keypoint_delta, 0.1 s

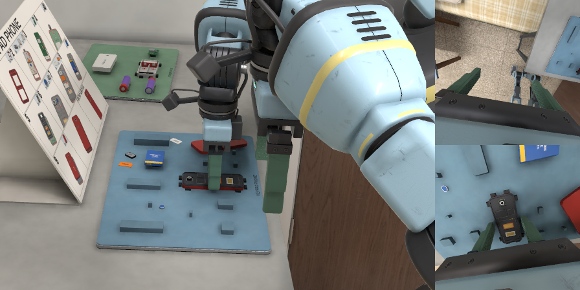R 33 639 1162, 1 100 0, -3 0 100, 57. L 83 391 718, 0 100 0, -2 0 100, 110. Base. Camera 1467, 3 45 89, 100 -6 0

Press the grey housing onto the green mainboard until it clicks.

R500500500500501496500501505 L500500500 B500500500
